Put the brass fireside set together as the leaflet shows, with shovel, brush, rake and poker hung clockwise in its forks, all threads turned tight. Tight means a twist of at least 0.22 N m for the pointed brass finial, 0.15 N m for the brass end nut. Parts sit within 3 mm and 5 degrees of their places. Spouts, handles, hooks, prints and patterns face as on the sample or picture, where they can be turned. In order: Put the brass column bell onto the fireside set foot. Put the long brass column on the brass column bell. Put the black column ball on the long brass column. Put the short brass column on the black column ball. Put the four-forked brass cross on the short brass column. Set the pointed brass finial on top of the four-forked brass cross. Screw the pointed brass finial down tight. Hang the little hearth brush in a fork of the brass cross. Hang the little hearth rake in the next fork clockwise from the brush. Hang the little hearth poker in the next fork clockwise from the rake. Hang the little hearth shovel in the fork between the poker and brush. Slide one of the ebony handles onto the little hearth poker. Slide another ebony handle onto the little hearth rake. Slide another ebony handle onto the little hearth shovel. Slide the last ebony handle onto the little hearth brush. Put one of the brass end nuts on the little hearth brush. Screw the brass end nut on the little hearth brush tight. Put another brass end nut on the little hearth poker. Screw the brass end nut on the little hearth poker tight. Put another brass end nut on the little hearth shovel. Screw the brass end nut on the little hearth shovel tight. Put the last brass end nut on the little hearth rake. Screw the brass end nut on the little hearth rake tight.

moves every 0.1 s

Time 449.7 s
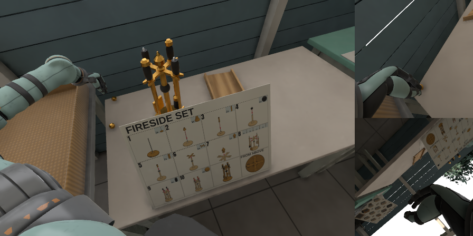C552 R643596252573502568432506573016t513525605i520554605m506553605e594581141 L411616383509599495497495400000t513463605i520457605m505458606e380564293 E532544

R500519499e499519500 L500518499e500515501
R500517499501500500500e499519500 L500517499e500515500
R500512499e500515499 L500512499e499514499
R499505499
R499500499
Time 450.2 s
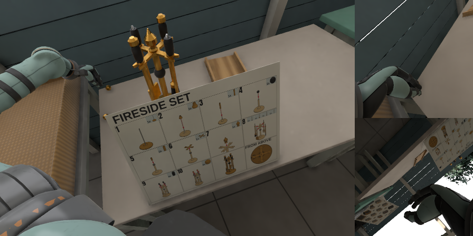C555 R639589246573502568432506573016t513525605i520554605m506553605e590576135 L407610376509599495497495400000t513463605i520457605m505458606e376558286 E532544

hold
R499502499501500500500
L500502500
hold
R500502499
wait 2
